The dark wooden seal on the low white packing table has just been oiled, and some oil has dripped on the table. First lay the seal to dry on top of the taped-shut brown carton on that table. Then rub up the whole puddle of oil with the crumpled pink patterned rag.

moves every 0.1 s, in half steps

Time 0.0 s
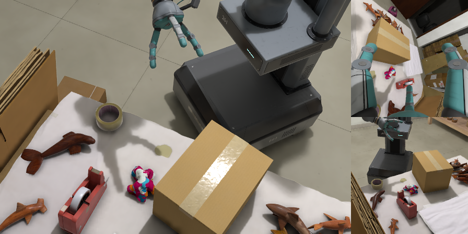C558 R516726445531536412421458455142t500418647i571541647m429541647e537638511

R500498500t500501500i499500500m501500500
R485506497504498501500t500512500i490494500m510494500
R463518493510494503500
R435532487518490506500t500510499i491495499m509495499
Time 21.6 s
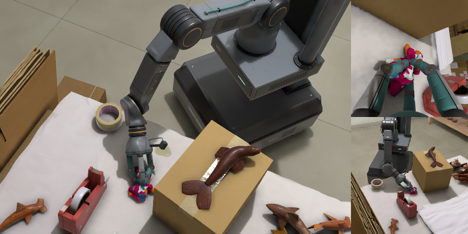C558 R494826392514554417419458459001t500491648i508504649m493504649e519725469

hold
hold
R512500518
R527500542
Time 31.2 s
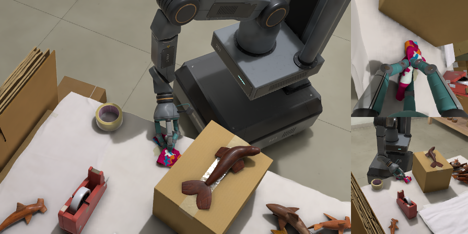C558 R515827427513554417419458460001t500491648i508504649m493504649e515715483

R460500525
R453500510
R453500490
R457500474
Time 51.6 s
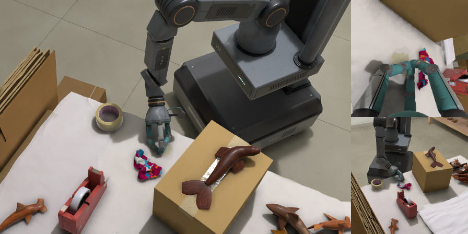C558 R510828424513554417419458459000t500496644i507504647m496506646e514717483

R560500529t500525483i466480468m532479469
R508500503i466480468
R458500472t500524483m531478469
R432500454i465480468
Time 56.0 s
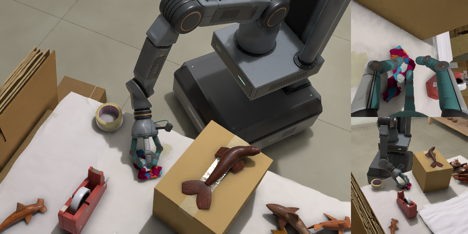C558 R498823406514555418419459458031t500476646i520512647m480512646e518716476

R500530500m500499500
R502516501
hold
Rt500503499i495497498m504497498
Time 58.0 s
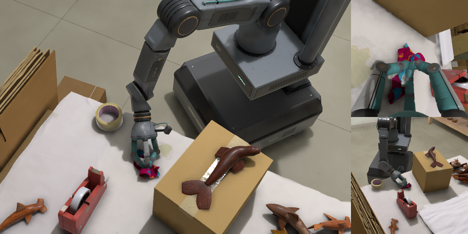C558 R497827406513555417419458459000t500491643i504501640m494504642e516721476

Ri478489482
hold
hold
R512498511
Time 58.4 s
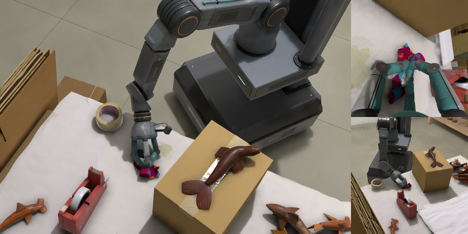C558 R497827406513555417419458459000t500491643i504501641m494504642e516721476

R533500526
R552500540
R560500546
R562500550
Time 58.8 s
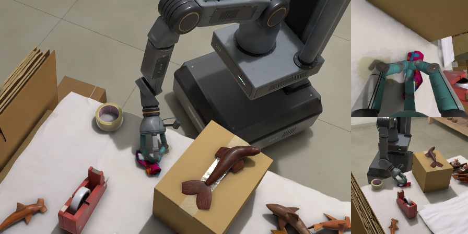C558 R506827413513555417419458460000t500491643i504501641m494504642e517718477

R562500550
R564500551
R569502555
R542502541
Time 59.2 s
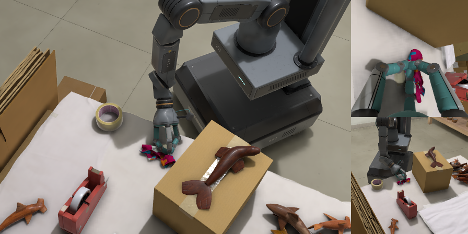C558 R517827422513555417419458460000t500491643i504501641m494504642e517715479

R491500513
R446502483m524485480
R423502464t500520487
R434500465
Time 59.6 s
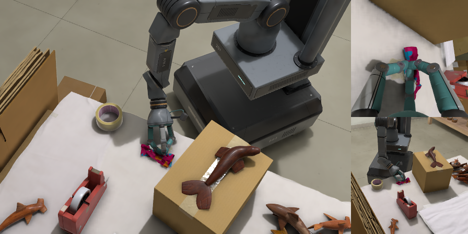C558 R509828420513555417419458459000t500491643i504500641m495504642e516716480

R459500478
R483500490m524485479
hold
hold
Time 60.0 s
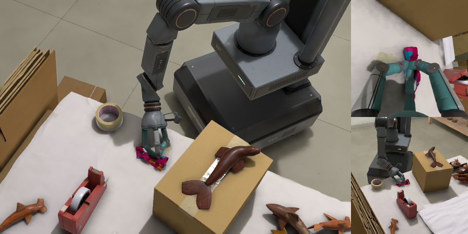C558 R505828418513555417419458459000t500491643i504500641m495504642e515717480

hold
hold
hold
R512500504
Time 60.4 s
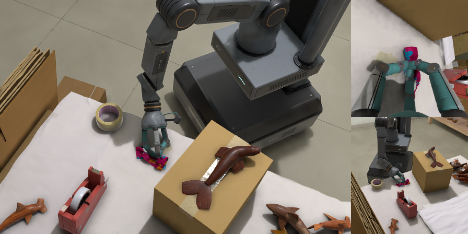C558 R505828418513555417419458459000t500491643i504500641m495504642e515717480

R543500516
R571500532
R588500549
R568500546
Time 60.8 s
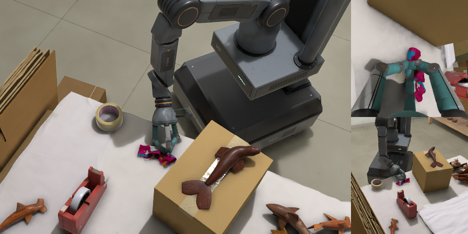C558 R516828423513555417419457460000t500491643i504501641m495504642e516715480

R509500519
R451500486
R417500462
R430500464
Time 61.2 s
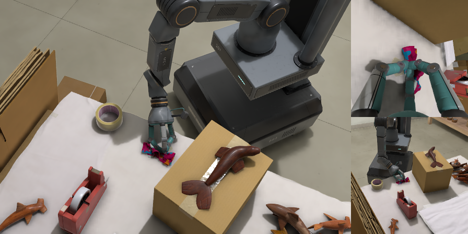C558 R509828421513555417419458459000t500491643i504500641m495504642e515716481

R487502493
R543500526
R578500552
R565500550
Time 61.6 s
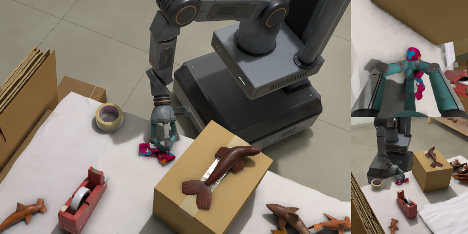C558 R515828425513555417419457459000t500492643i504501641m495505642e515715482

R509500521
R451500486
R417500462
R430500464i477489481
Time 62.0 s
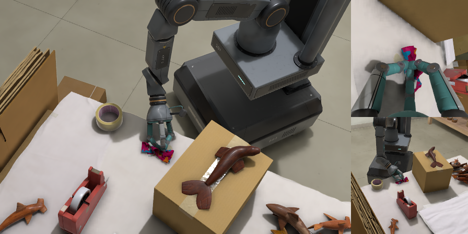C558 R508828423513555417419458459000t500491643i504501641m495504642e514716483

R489502492
R546500526
R580500550
R565500550
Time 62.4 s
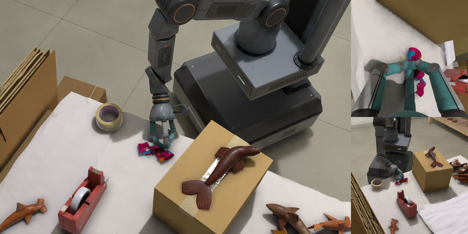C558 R514828427513555417419457459000t500492643i504501641m495505642e514715483

R508500520
R451500486
R417500462
R430500464
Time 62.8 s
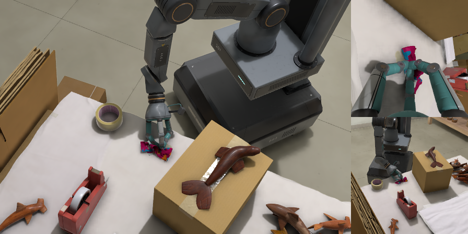C558 R507828425513555417419458459000t500492643i504501641m495504642e513716485

R487500493
R546500526
R582500547
R568500542
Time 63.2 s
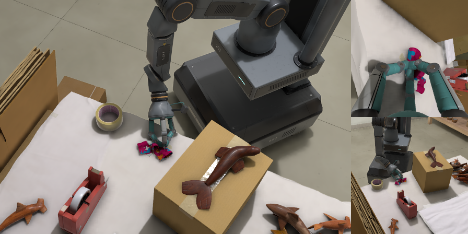C558 R513828429513555417419457460000t500492643i504501641m495505642e513715485

R513500512
R458500477
R422500451
R436500451
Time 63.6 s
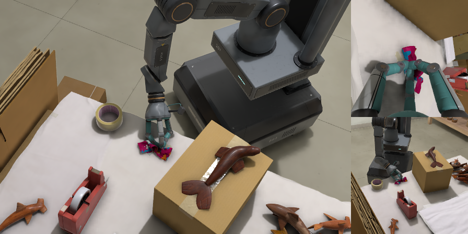C558 R507828426513555417419458459000t500492643i504501641m495504642e513716485

R495500479
R553500512
R589500537
R572500537
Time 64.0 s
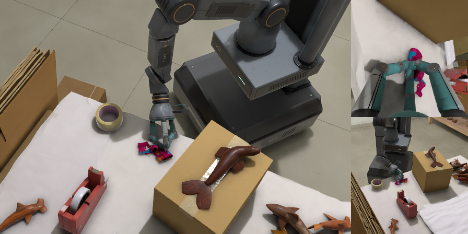C558 R514828427513555417419458459000t500492643i504501641m495505642e514715484

R516500509
R457500474
R423500449
R438500453
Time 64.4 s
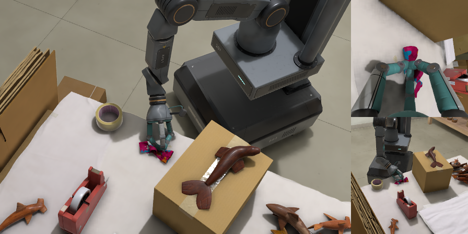C558 R508828423513555417419458459000t500492643i504501641m495504642e514716483

R494500481
R552500513
R586500538
R573500536
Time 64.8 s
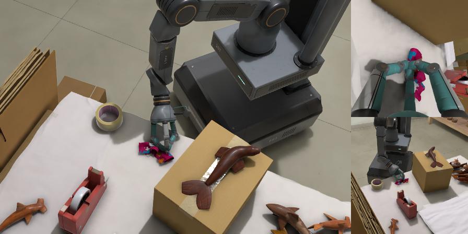C558 R515828425513555417419458459000t500492643i504501641m495505642e515715482

R516500509
R459500475
R423500449
R438500450
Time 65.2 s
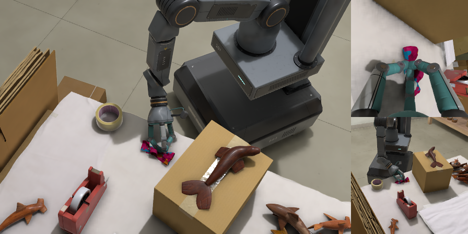C558 R509828421513555417419458459000t500492643i504500641m495504642e515716482

R495500479
R554500514
R588500539
R573500536
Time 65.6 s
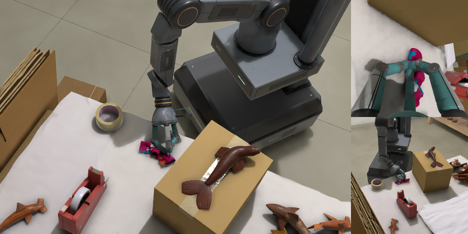C558 R516828423513555417419458460000t500492643i504501641m495505642e516715480

R516500509
R459500475
R425500450
R436500451
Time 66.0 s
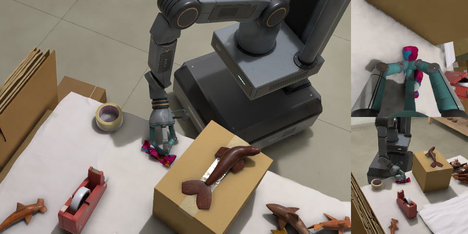C558 R510828419513555417419458459000t500492643i504500641m495504642e516716480

R495500479
R552500513
R586500542
R569500545
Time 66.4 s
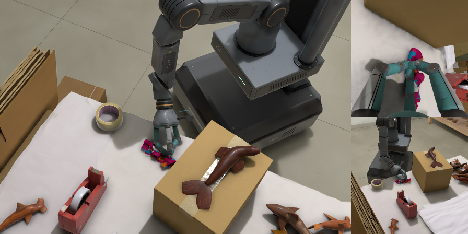C558 R517828421513555417419458459000t500492643i504501641m495505642e517715478

R509500519
R451500486
R417500462
R431500465
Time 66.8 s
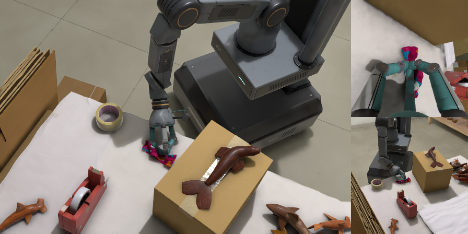C558 R510828419513555417419458459000t500492643i504500641m495505642e516716480

R487500493
R544500527
R580500550
R566500548
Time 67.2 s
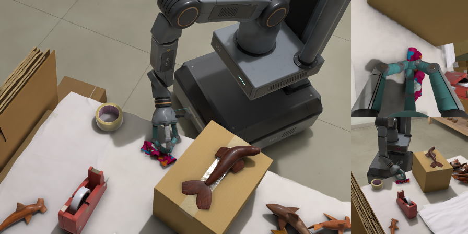C558 R516828423513555417419458460000t500492643i504501641m495505642e516715480

R509500521
R452500488
R415500463
R419500459
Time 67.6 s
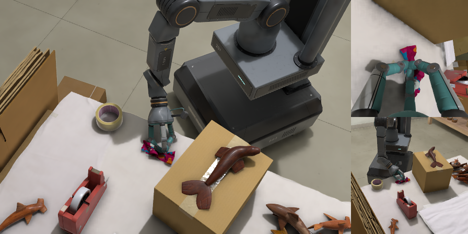C558 R509828421513555417419458459000t500492643i504500641m495505642e515716481

R447500471
hold
R494500495
hold
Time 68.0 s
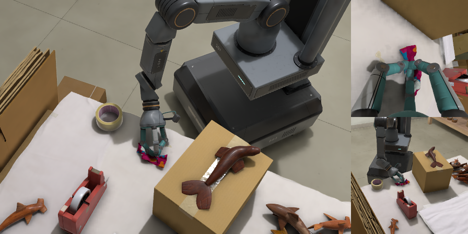C558 R504828419513555417419458459000t500492643i504500641m495505642e515718481

hold
R506500505
R524500515
R540500527
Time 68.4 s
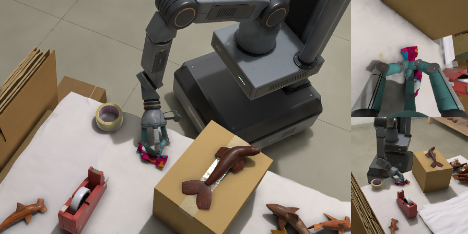C558 R506828420513555417419458459000t500492643i504501641m495505642e515717481

R553500533
R554500534
R556500535
R557500537
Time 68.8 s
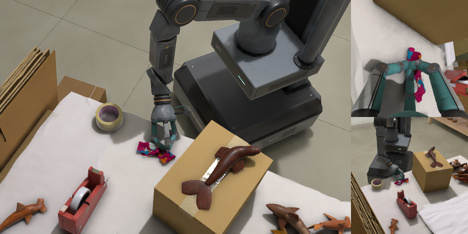C558 R515828426513555417419457460000t500492643i504501641m495505642e515715482

R559500541
R546500536
R505500516
R465500494
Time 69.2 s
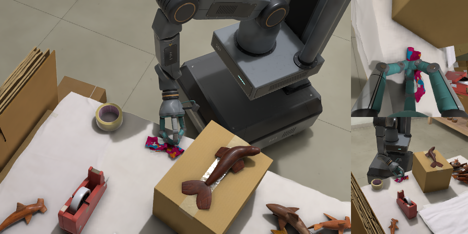C558 R520828430513555417419458459000t500492643i504500641m495505642e515715484

R440500477
R452500478
R492500494
R533500516
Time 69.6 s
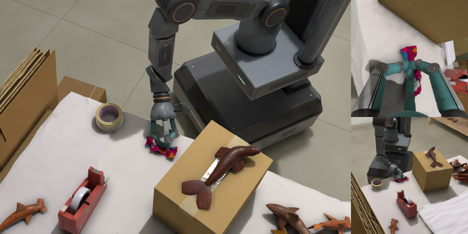C558 R514828428513555417419458459000t500492643i504501641m495505642e514715484

R558500532
R548500532
R505500516
R466500495
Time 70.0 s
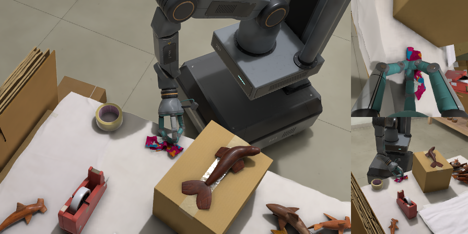C558 R519828432513555417419458459000t500492643i504500641m495505642e514715485

R442500478
R453500476
R493500493
R533500512
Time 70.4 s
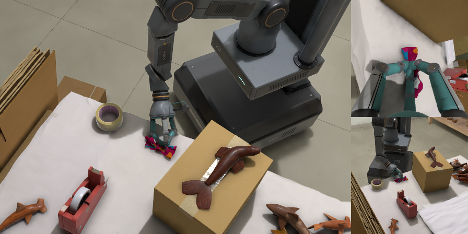C558 R513828429513555417419458459000t500492643i504501641m495505642e513715485

R559500528
R550500526
R510500510
R471500486
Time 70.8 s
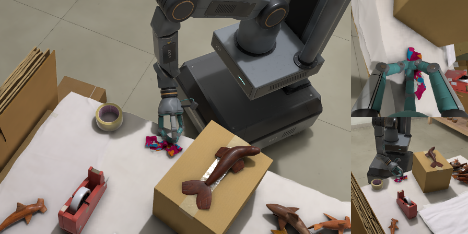C558 R519828432513555417419458459000t500492643i504500641m495505642e514715486

R446500468
R456500468
R496500485
R538500505
